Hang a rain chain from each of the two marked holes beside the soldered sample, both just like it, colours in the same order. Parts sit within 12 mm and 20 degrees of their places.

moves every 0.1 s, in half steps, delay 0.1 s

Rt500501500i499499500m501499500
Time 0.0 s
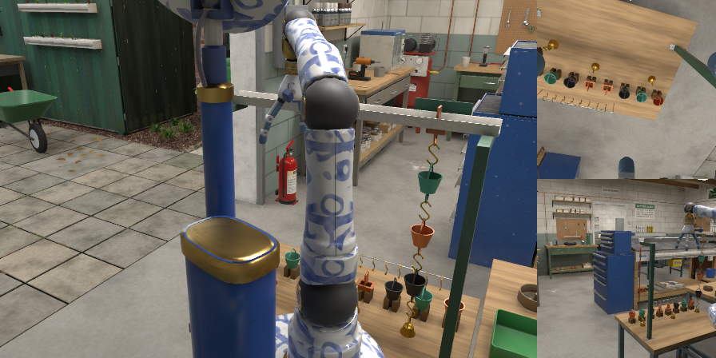C521 R516573510500600501431499572142t500418647i571541647m429541647e526539434

Rt500503500i494497501m506497501
Rt500522506i478487506m522487506
Rt500533507i478487505m522487505
Rt500533505i478487503m522487503
Rt500537498i478487500m522487500
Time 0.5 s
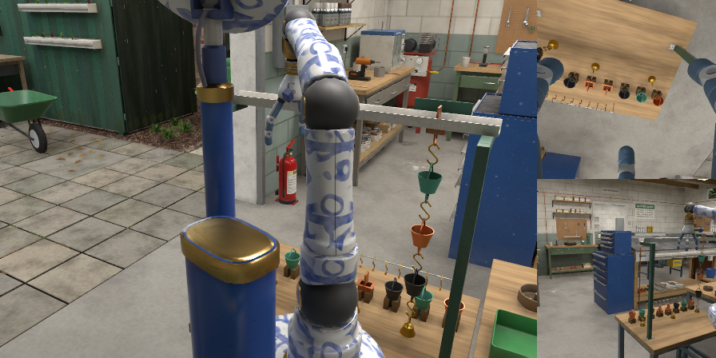C521 R516573510500600501431499572108t500438652i554531651m446531651e526539434

Rt500539491i482490499m518490499
Rt500539485i485492497m515492497
Rt500535479i490494496m510494496
Rt500530474i493496496m507496496
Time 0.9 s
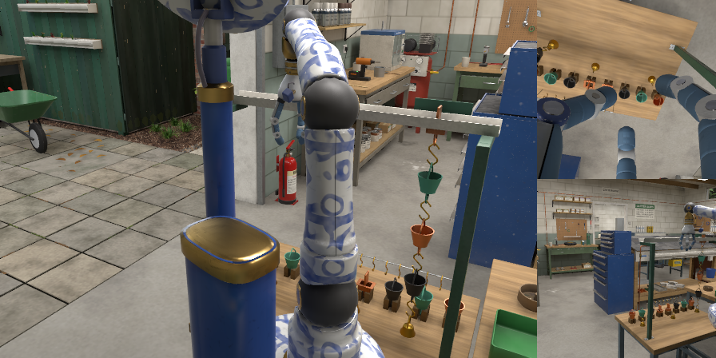C521 R516573510500600501431499572040t500488645i531518651m469518651e526539434

Rt500524475i495497497m505497497
Rt500519479
Rt500511481
hold
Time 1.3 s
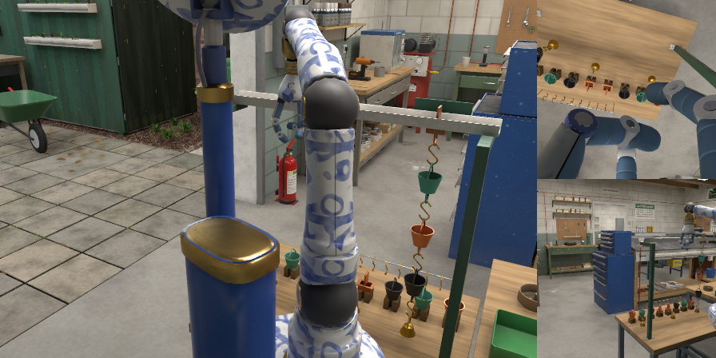C521 R516573510500600501431499572035t500523615i523513647m477513647e526539434

hold
B498502498
B495504496
B492505495
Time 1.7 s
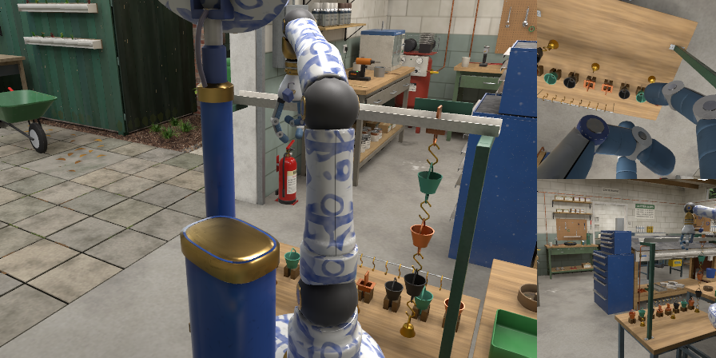C521 R516573510500600501431499572038t500528602i523513646m477513646e526539434

B490506494
B488508492
B486510490
B484512488
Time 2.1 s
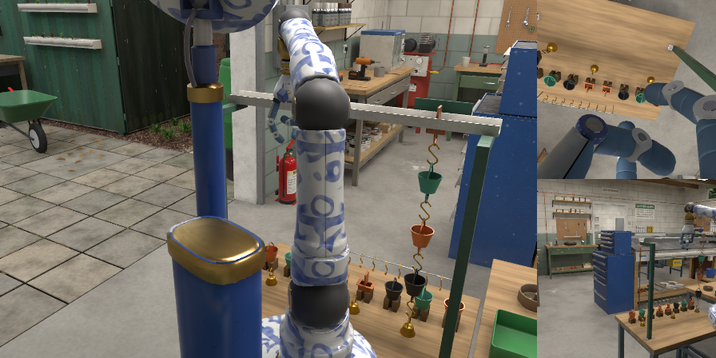C521 R513573509500600501433499574038t500528602i523513646m477513646e521539433

B482514486
B480515485
B477516484
B475518483
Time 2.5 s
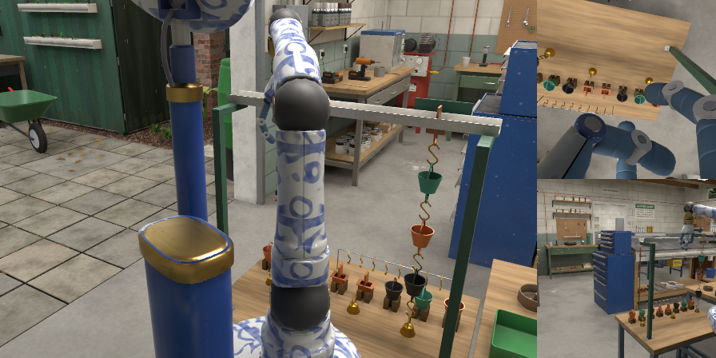C521 R507573508500600501436499576038t500528602i523513646m477513646e513539432

B474519481
B472520480
B470522478
B469523478
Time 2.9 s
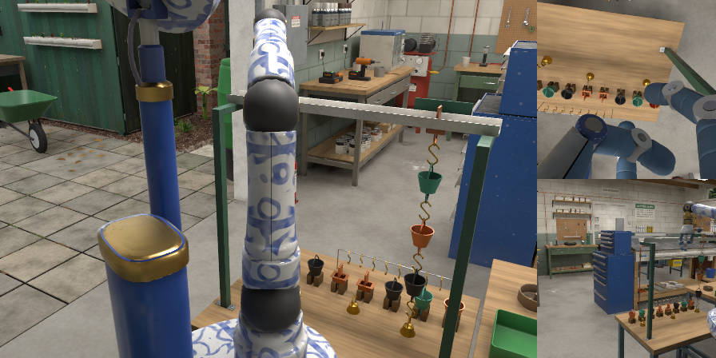C521 R499573507500600501440499580038t500528602i523513646m477513646e500539430

B468524477
B466525475
B465526474
B464526474
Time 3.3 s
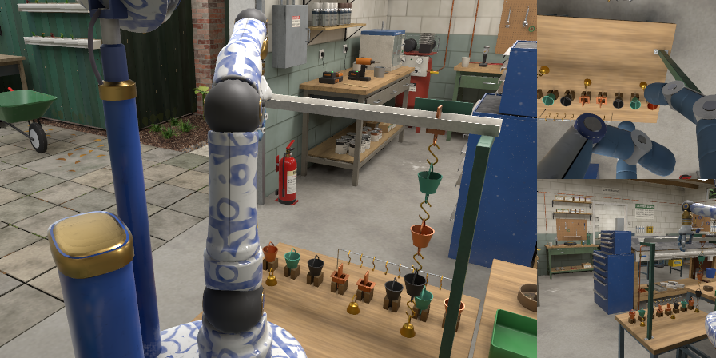C521 R489573506500600501446499584038t500528602i523513646m477513646e484539430

B463527473
B462528473
B461529472
B460529472
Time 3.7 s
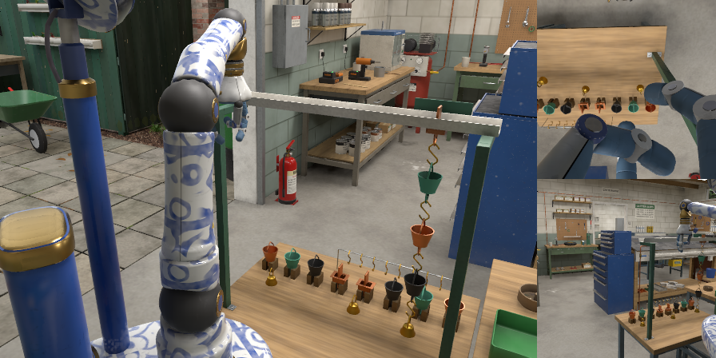C521 R476573505500600501453499588038t500528602i523513646m477513646e466539430

B460530471
B460530471
B460530471
B460530471
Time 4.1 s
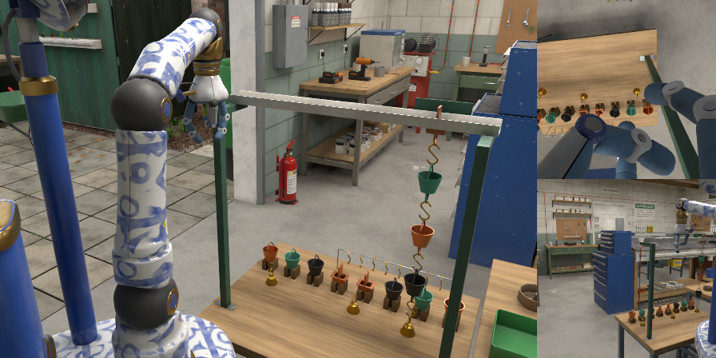C521 R463573506500600501461499592038t500528602i523513646m477513646e446539432

B460530471
B460529471
B460529471
B461529472
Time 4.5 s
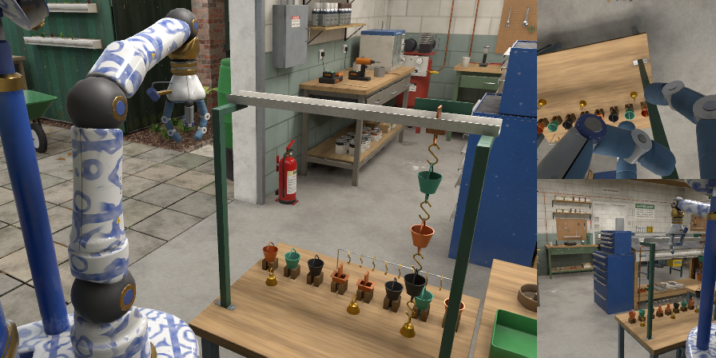C521 R450573508500600501469499595038t500528602i523513646m477513646e427539436

B461529472
B463528473
B463527473
B464526474
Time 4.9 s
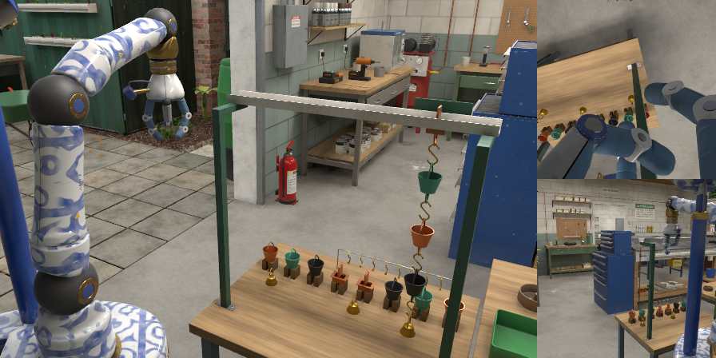C521 R438573511500600501477499597038t500528602i523513646m477513646e408539441

B466525475
B467525476
B468523478
B470522478
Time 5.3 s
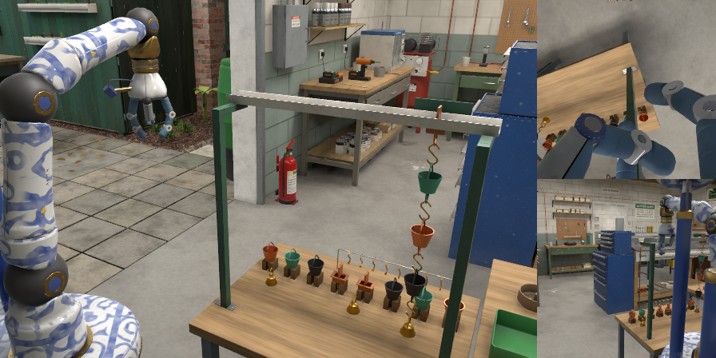C521 R427573515500600501484499599038t500528602i523513646m477513646e393539447

B472521479
B473520480
B474518482
B476517483
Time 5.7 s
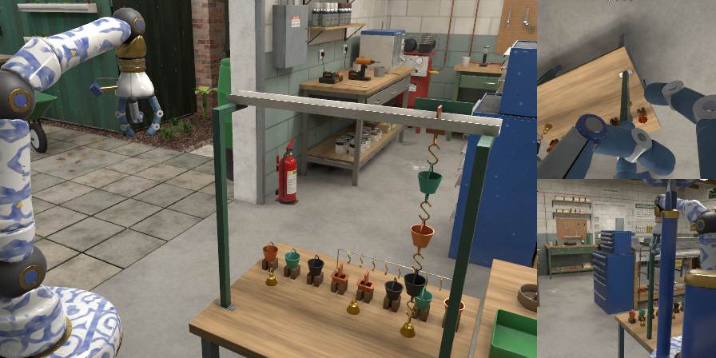C521 R419573519500600501491499600038t500528602i523513646m477513646e380539453

B479516485
B481514487
B483512488
B485510489
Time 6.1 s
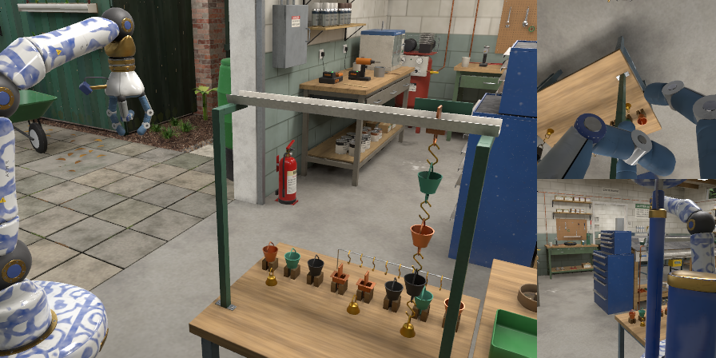C521 R412573522500600501495499600038t500528602i523513646m477513646e370539458

B487509491
B489508492
B492506494
B494504496
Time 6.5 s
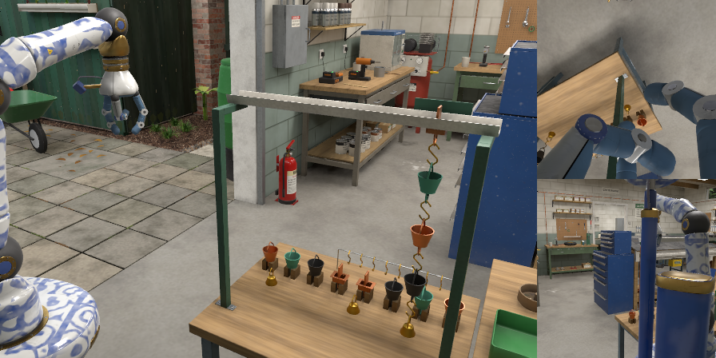C521 R408573524500600501498499600038t500528602i523513646m477513646e365539461

hold
B499501499
hold
B500503499
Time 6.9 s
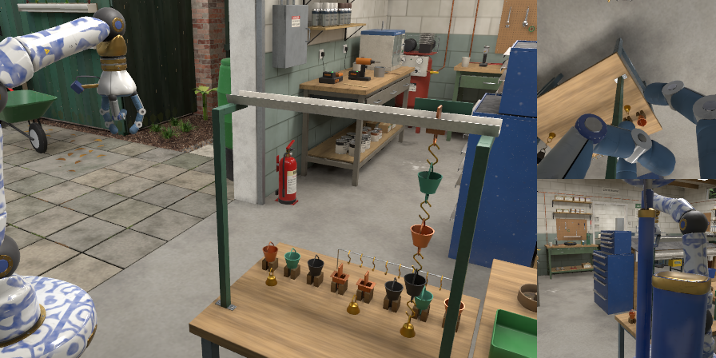C521 R407573524500600501499499600038t500528602i523513646m477513646e363539462

B500505498
B499506497
B499507496
B499509496
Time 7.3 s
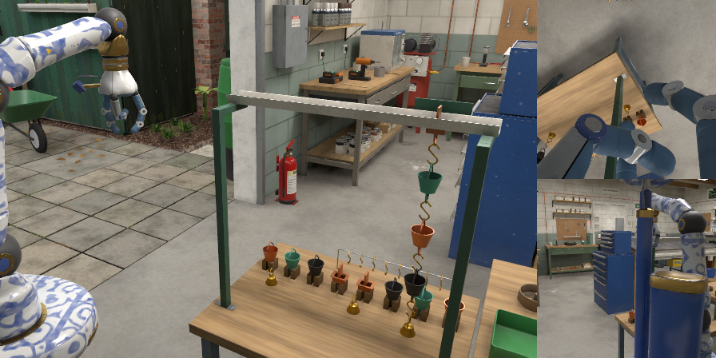C521 R408573526500600501500499600038t500528602i523513646m477513646e363539464

B499511495
B499513495
B499514494
B499516493
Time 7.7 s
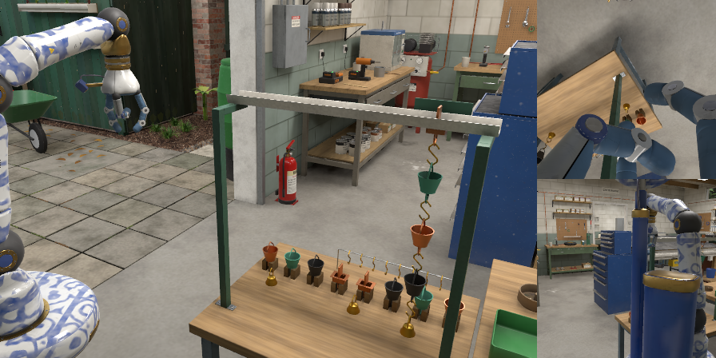C521 R408573529500600501501499600038t500528602i523513646m477513646e363539468

B498517492
B498519492
B498521491
B498522491
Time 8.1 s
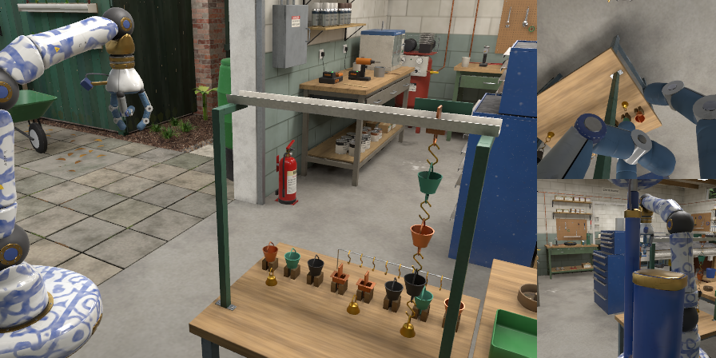C521 R409573535500600501503499600038t500528602i523513646m477513646e362539475

B498523490
B498525489
B498527488
B498528488
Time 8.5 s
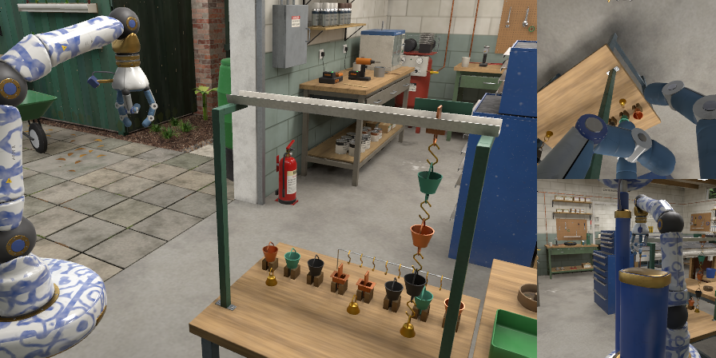C521 R411573543500600501506499600038t500528602i523513646m477513646e362539485

B498529488
B497530487
B497532486
B497534485
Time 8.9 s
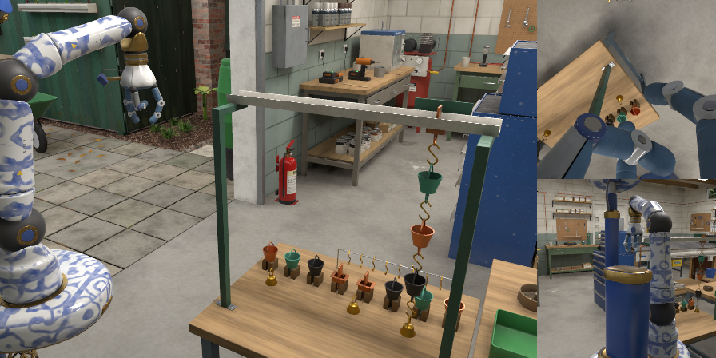C521 R413573553500600501510499599038t500528602i523513646m477513646e362539496

B498535485
B498535485
B497536484
B497538483
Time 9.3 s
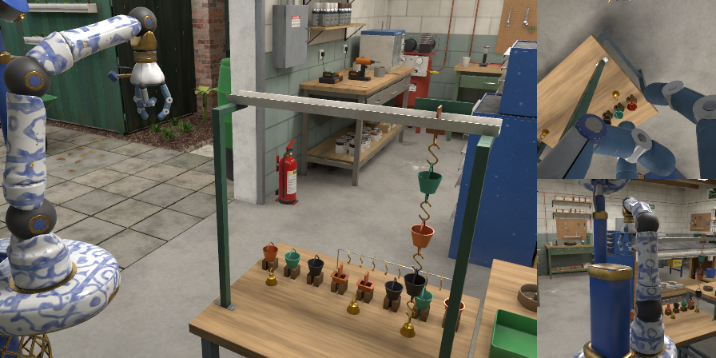C521 R417573564500600501514499599038t500528602i523513646m477513646e363539510

B497540483
B497540483
B497541482
B497542481
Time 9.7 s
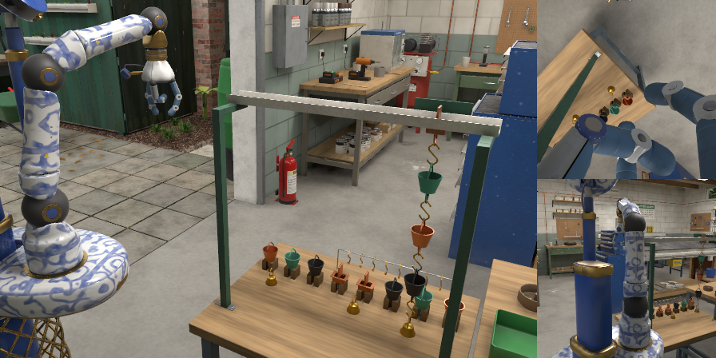C521 R421573577500600501520499598038t500528602i523513646m477513646e365539526

B496543481
B496544481
B496545481
B497546480
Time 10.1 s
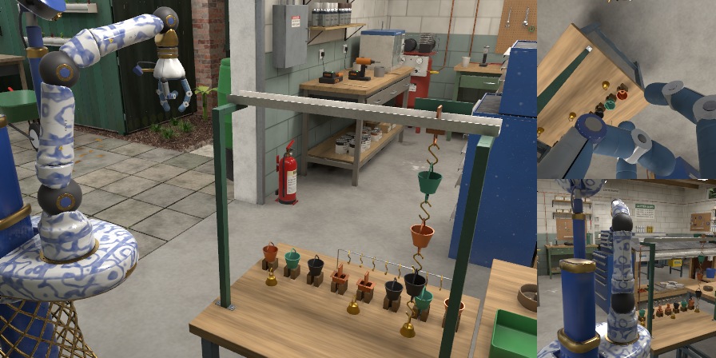C521 R426573591500600501525499597038t500528602i523513646m477513646e368539543

B497546480
B497547480
B496548480
B496549479
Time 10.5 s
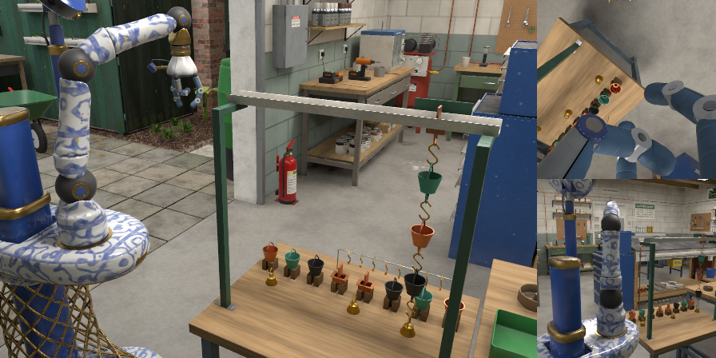C521 R433573606500600501531499595038t500528602i523513646m477513646e372539561

B496549478
B497549478
B497549479
B496550479
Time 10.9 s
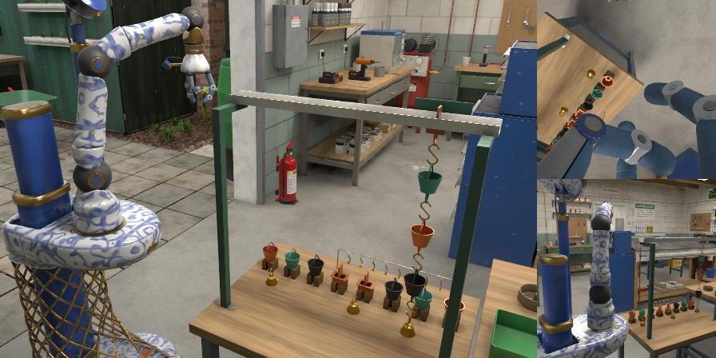C521 R442573621500600501537499593038t500528602i523513646m477513646e377539580

B496550478
B496551478
B496551478
B496551478
